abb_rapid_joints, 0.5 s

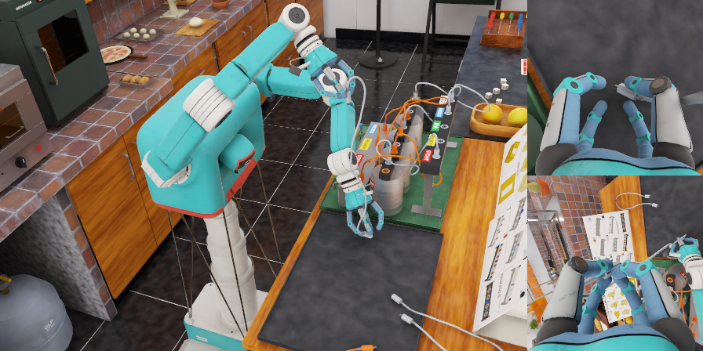R joints 137 41 -82 73 -92 103 116, 509 -127 521, 66 -28 -70, -25 80 -55, 5, tips 0 -13 121, 3 0 115, 0 6 116, -15 0 121. L joints 95 20 -96 78 -113 42 24, 563 -73 54, 48 -37 -80, 21 -83 51, 36, tips 0 25 123, 24 0 123, 0 -25 123, -25 0 124. Torso joints 455. Base. Camera 850 -1213 1138, -38 71 -59, 91 40 -11
T_ROB_R: MoveAbsJ [136.7,41.5,-82.4,72.7,-91.7,102.6,116.4], vmax, fine, tool0;
T_ROB_R: g_MoveTo 5.1;
T_ROB_R: Set_thumb [0.0,-12.9,120.6];
T_ROB_R: Set_index [3.3,0.0,115.4];
T_ROB_R: Set_middle [0.0,5.6,115.9];
T_ROB_R: Set_ring [-15.1,0.0,120.9];
T_ROB_L: MoveAbsJ [95.1,20.1,-96.1,78.1,-112.8,42.0,23.6], vmax, fine, tool0;
T_ROB_L: g_MoveTo 35.8;
T_ROB_L: Set_thumb [0.0,24.7,123.1];
T_ROB_L: Set_index [24.4,0.0,122.9];
T_ROB_L: Set_middle [0.0,-24.5,123.3];
T_ROB_L: Set_ring [-25.0,0.0,123.5];
Set_torso [454.9];
Set_base [0.0,0.0,0.0];

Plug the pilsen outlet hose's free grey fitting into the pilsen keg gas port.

T_ROB_R: g_MoveTo 0.0;
T_ROB_R: Set_thumb [0.0,10.0,104.6];
T_ROB_R: Set_index [-24.7,0.0,85.5];
T_ROB_R: Set_middle [0.0,-24.2,86.0];
T_ROB_R: Set_ring [25.4,0.0,70.4];
T_ROB_L: g_MoveTo 36.2;
T_ROB_L: Set_thumb [0.0,24.8,123.8];
T_ROB_L: Set_index [24.8,0.0,123.0];
T_ROB_L: Set_middle [0.0,-24.9,123.4];
T_ROB_L: Set_ring [-24.7,0.0,123.4];
